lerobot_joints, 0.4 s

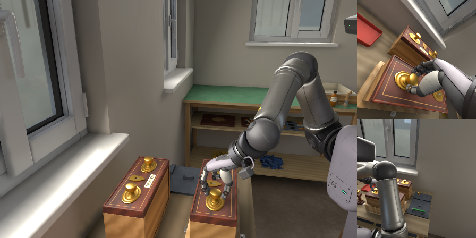R joints 150 -4 42 93 -58 -69 107, 495 24 201, 0 0 -100, 74 -67 0, 30, tips 11 19 104, 21 60 105, 5 62 106, -9 36 47. Torso joints 681. Base. Camera 676 578 603, -14 -93 -34, -99 15 0
{"j1.pos": 150.5, "j2.pos": -4.4, "j3.pos": 42.2, "j4.pos": 92.6, "j5.pos": -58.5, "j6.pos": -69.0, "j7.pos": 106.9, "grip.pos": 37, "thumb_x.pos": 11.2, "thumb_y.pos": 18.7, "thumb_z.pos": 104.4, "index_x.pos": 21.3, "index_y.pos": 60.1, "index_z.pos": 105.3, "middle_x.pos": 4.7, "middle_y.pos": 61.8, "middle_z.pos": 105.6, "ring_x.pos": -8.7, "ring_y.pos": 36.1, "ring_z.pos": 47.3, "t1.pos": 680.5, "forward.pos": 0.0, "left.pos": 0.0, "turn_left.pos": 0.0}

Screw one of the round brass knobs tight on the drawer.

{"j1.pos": 150.0, "j2.pos": -3.7, "j3.pos": 42.9, "j4.pos": 92.7, "j5.pos": -59.5, "j6.pos": -69.4, "j7.pos": 106.9, "grip.pos": 46, "thumb_x.pos": 12.5, "thumb_y.pos": 14.0, "thumb_z.pos": 104.4, "index_x.pos": 20.3, "index_y.pos": 64.1, "index_z.pos": 105.3, "middle_x.pos": 5.2, "middle_y.pos": 64.5, "middle_z.pos": 105.6, "ring_x.pos": -8.7, "ring_y.pos": 34.1, "ring_z.pos": 54.7, "t1.pos": 679.7, "forward.pos": 0.0, "left.pos": -0.1, "turn_left.pos": 0.0}
